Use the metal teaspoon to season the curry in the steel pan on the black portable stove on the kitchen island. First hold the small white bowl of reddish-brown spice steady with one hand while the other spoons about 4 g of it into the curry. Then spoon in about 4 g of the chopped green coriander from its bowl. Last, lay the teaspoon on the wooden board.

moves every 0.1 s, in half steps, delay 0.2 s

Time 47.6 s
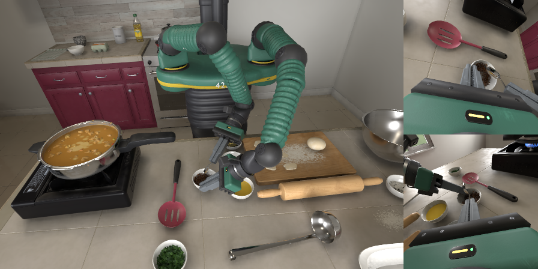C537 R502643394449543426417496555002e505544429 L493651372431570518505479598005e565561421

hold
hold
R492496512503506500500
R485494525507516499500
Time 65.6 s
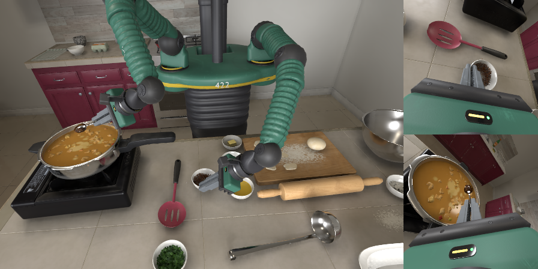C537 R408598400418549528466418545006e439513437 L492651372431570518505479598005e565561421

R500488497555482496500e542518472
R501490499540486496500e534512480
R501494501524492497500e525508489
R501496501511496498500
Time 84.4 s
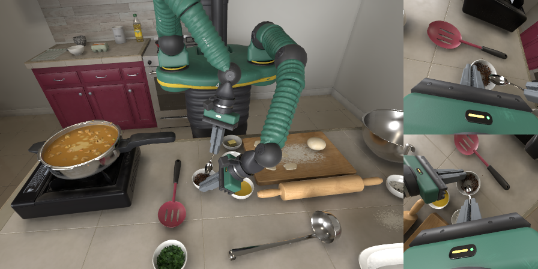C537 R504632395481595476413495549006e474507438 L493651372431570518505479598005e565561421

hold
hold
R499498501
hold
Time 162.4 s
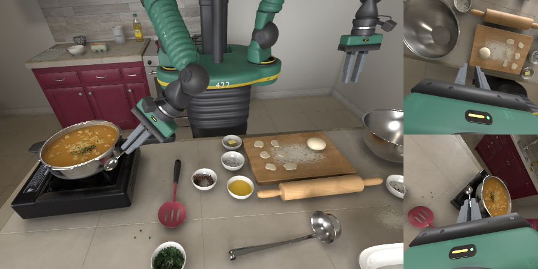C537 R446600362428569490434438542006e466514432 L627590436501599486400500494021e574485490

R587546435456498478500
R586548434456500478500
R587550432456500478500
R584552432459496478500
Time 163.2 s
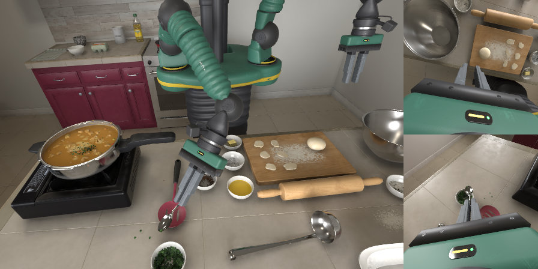C537 R482621333454572448421493560006e479528424 L627590436501599486400500494021e574485490

R468536494540462472500
R472524496528472480500
R485512498515484489500
hold
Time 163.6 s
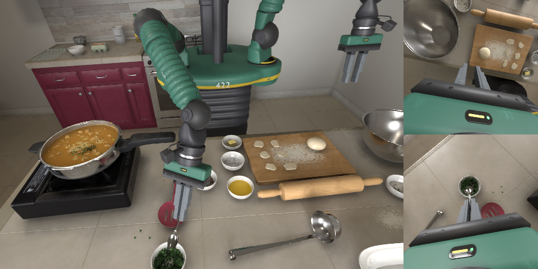C537 R479631330482590459408499538006e462533421 L627590436501599486400500494021e573485491

hold
hold
hold
hold
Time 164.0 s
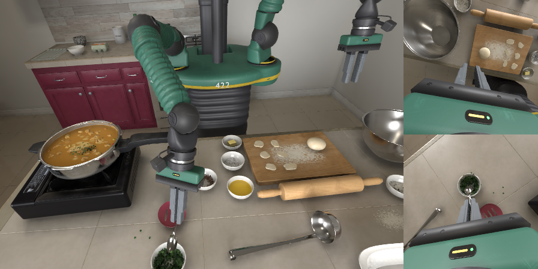C537 R478632330487592462406500534006e457536420 L627590436501599486400500494021e573485490

R494498503
hold
hold
hold
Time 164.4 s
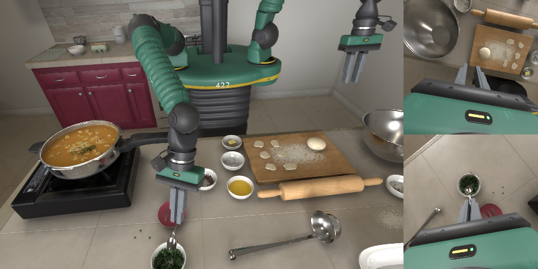C537 R478632330487592462406500534006e457536420 L627590436501599486400500494021e574485490

R496500501506500497500
R493506498514500495500
R492510497519500494500
R493512498516500494500
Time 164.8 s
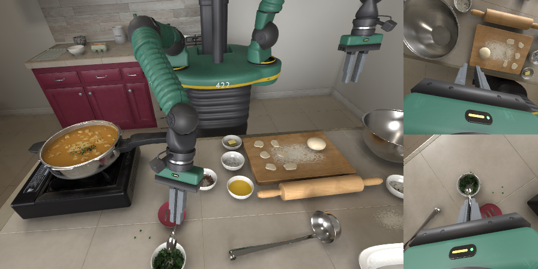C537 R478632330487592464406500534006e456537420 L627590436501599486400500494021e573485490

R494522500509500495500
R499532501
R500530503
R500520503497500503500
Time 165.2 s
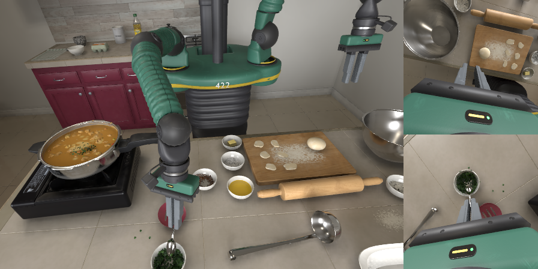C537 R476637329492596475406500534006e457546417 L627590436501599486400500494021e573485490

R499510499493496507500
R500506494489492512500
R499504490489490515500
R499504490489490515500
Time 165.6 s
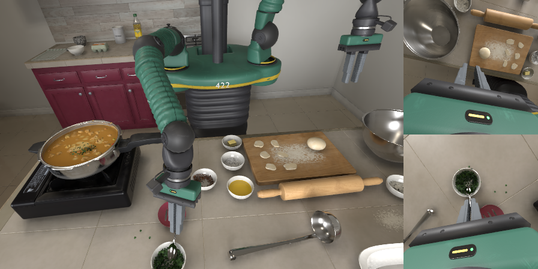C537 R477642328489595471405498532006e458549416 L627590436501599486400500494021e573485490

R499504487491490517500
R499504487491490517500
R501502489494492514500
R502500490495494510500
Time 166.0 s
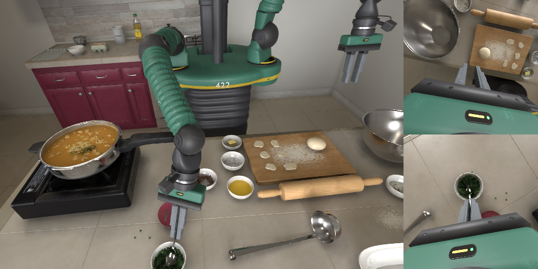C537 R477643326481591464404490526006e462548416 L627590436501599486400500494021e573485490

R500500492493498507500
R503502494486502502500
R503502497477504499500
R501504501473506497500
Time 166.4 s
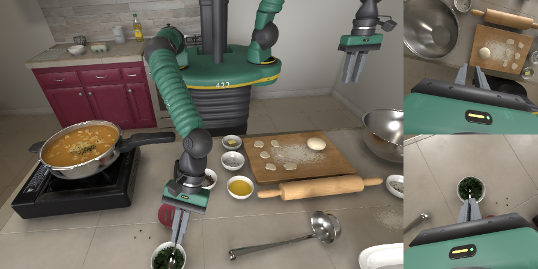C537 R477645323475587458404483523006e467550416 L627590436501599486400500494021e573485490

R503506506468506497500e527474506
R501508507465508497500
R499506511465506497500
R499502514466504498500
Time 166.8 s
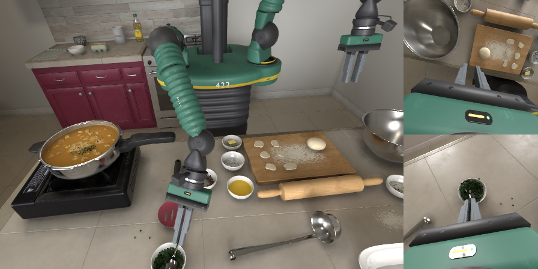C537 R478647323474577441405491529006e470544417 L627590436501599486400500494021e574485490

R498498513466504501500
R495494510466502504500
R495486510470500506500
R495480510471500507500
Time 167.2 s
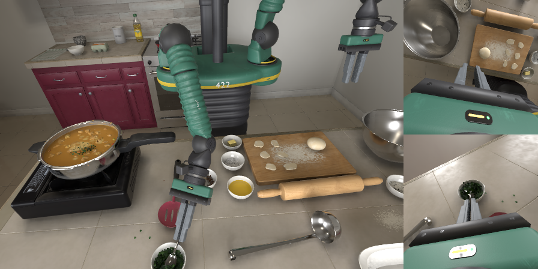C537 R478648325473562427406498533006e478543419 L627590436501599486400500494021e574485490

R495480510473502509500
R494482511474502510500
R495484507481500506500
R497488503491500502500
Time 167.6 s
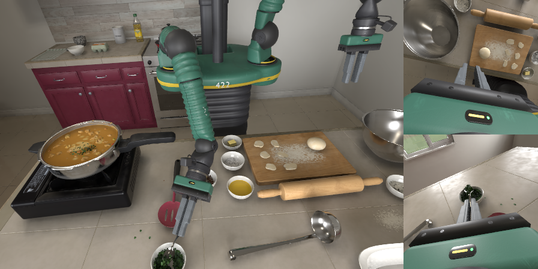C537 R477644327469541414406500534006e481546419 L627590436501599486400500494021e574485490

hold
hold
R497496503
hold
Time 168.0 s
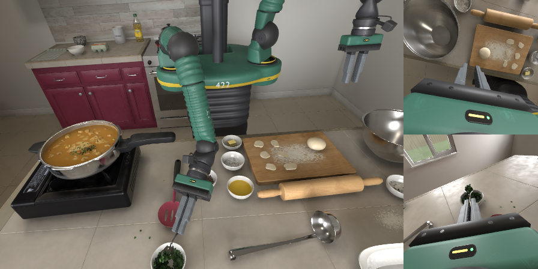C537 R477643327468535412406500534006e483548419 L627590436501599486400500494021e574485490

hold
R494488508500502500500
R489476515500506500500
R482460527500512500500
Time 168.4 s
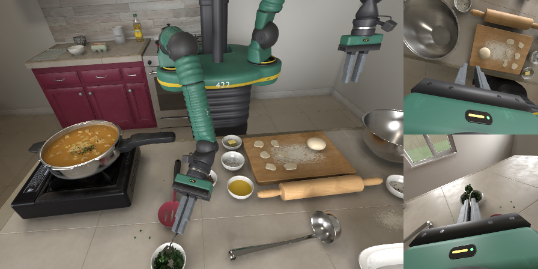C537 R477642327468535412406500534006e483548419 L627590436501599486400500494021e574485490

R475446538500518500500
R469434547500522500500e496442517
R465424551499524501500e495436521
R459420553499526501500e494434527
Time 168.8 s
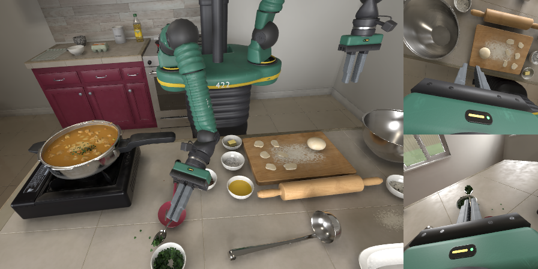C537 R474635332462536415409500541006e484540421 L627590436501599486400500494021e574485490

R462420553500528500500e494436529
R459420553500528500500
R459420553500528500500
R456428553500528500500
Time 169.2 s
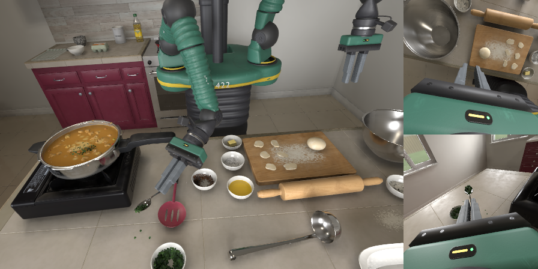C537 R466617344445535424419500559006e482525426 L627590436501599486400500494021e574485490

R453438556499528501500
R449454560499526501500
R443470565500526500500
R438484569500528500500
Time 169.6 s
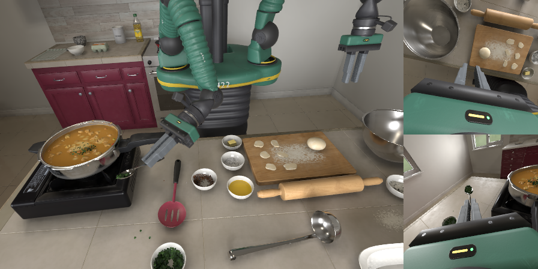C537 R457603356432535436432500573006e480513434 L627590436501599486400500494021e574485490

R435494572500528500500
R434498573500528500500e481492503
R434500573500526500500
R433500572500526500500
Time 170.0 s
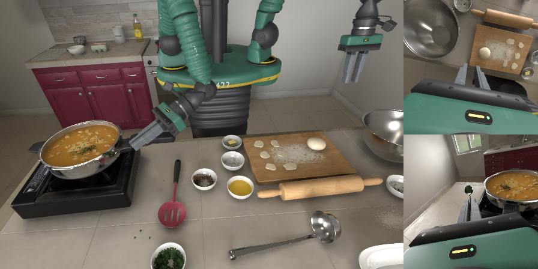C537 R444600370421535450446501584006e478508438 L627590436501599486400500494021e574485490

R434500570501526501500
R434500567503526500500
R439498563508524500500
R451496553523520498500
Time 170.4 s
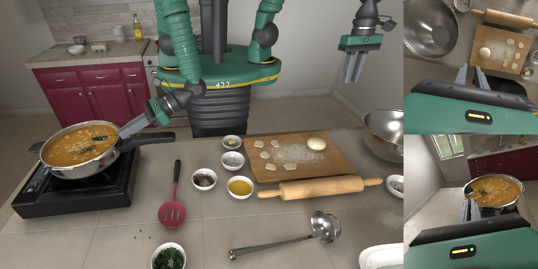C537 R430601385413535465463500593006e474506439 L627590436501599486400500494021e574485490

R463496539537514499500
R476494524554508497500
R488490511565504495500
R496488504573500494500e475510487
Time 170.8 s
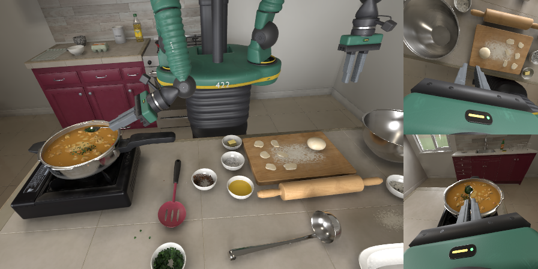C537 R421600395410540485475480595006e470504441 L627590436501599486400500494021e574485490

R497488500578494494500
R496490498580490493500
R494488500578486494500
R494486500575482494500
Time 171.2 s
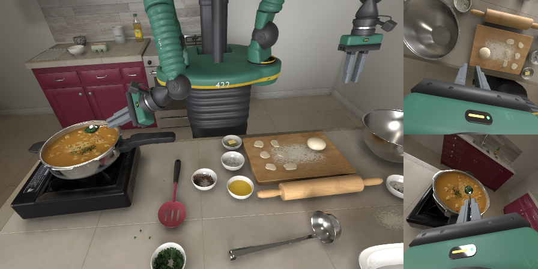C537 R420598396412546509472434570006e465506438 L627590436501599486400500494021e574485490

R496486501574480492500
R496488501567480494500
R496490498557482494500
R496492498543486497500
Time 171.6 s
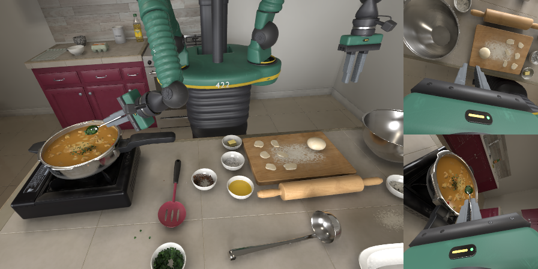C537 R419596395412542523462410520006e463511433 L627590436501599486400500494021e574485490

R496494498526492498500
R497496500513496499500
hold
hold
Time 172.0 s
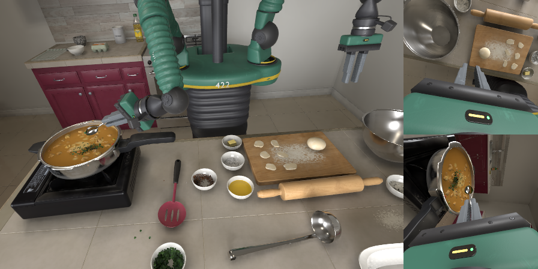C537 R419595394411538526459409491006e463515431 L627590436501599486400500494021e574485490

hold
hold
hold
hold
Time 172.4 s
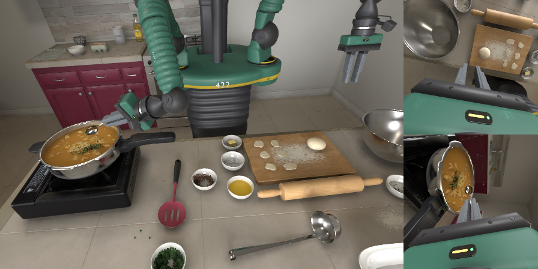C537 R419595394411537526459409490006e463515430 L627590436501599486400500494021e574485490

hold
hold
hold
hold
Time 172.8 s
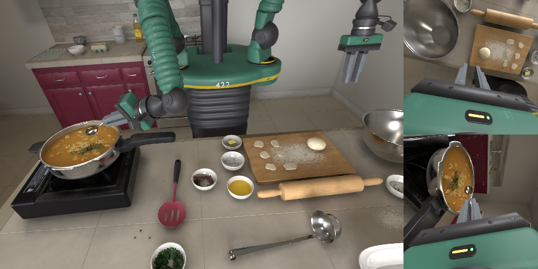C537 R419595394411537526459409490006e463515430 L627590436501599486400500494021e574485490

hold
hold
hold
hold
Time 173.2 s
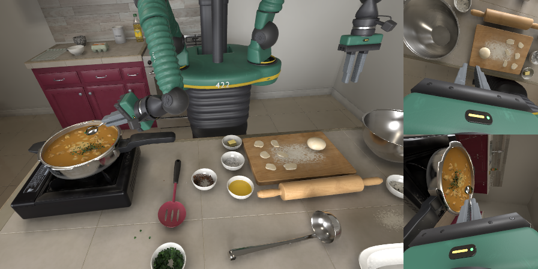C537 R419595394411537526459409490006e463515430 L627590436501599486400500494021e574485490

R515496489490500495500
R531494472479500492500
R553490452467500490500e510494505
R571492436455498486500
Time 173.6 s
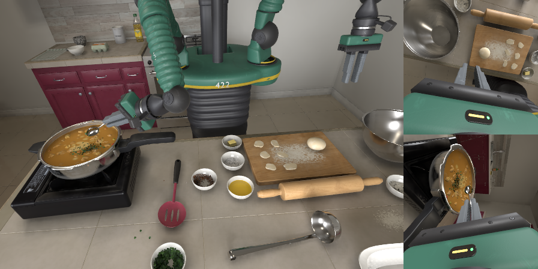C537 R421595392412541524457410495006e463515431 L627590436501599486400500494021e574485490

R580496425450498483500
R582504423449498482500
R580518425449498482500
R579530426449496482500
